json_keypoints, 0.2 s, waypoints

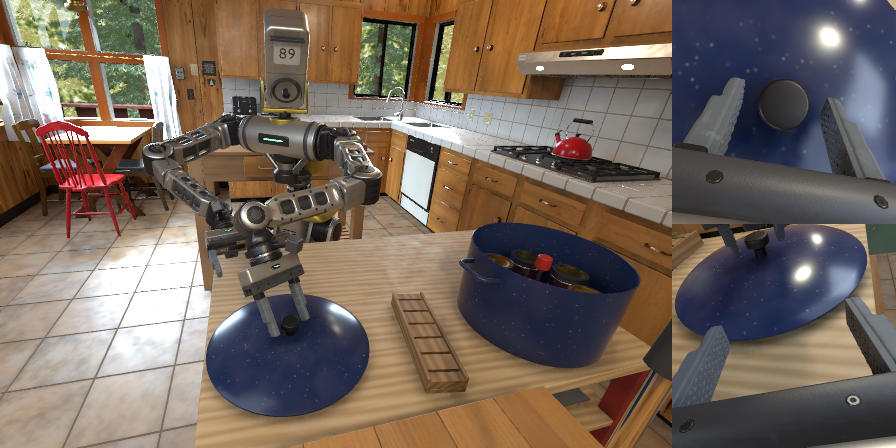R 503 174 72, 55 79 -26, 82 -57 0, 88. L 599 365 58, 21 53 -82, 93 -37 0, 58. Base. Camera 1018 631 482, -84 -36 -41, -42 91 5
{"right": {"points": [437.0, 78.4, 102.4, 458.9, 204.5, 71.9, 547.7, 142.6, 71.7]}, "left": {"points": [573.6, 301.4, 156.8, 635.2, 350.4, 58.1, 562.3, 379.3, 58.1]}, "base": [0.0, 0.0, 0.000]}

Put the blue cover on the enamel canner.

{"right": {"points": [437.2, 78.1, 102.6, 459.1, 204.2, 72.2, 547.9, 142.3, 71.9]}, "left": {"points": [574.2, 303.2, 152.9, 635.9, 352.2, 54.3, 563.1, 381.2, 54.3]}}
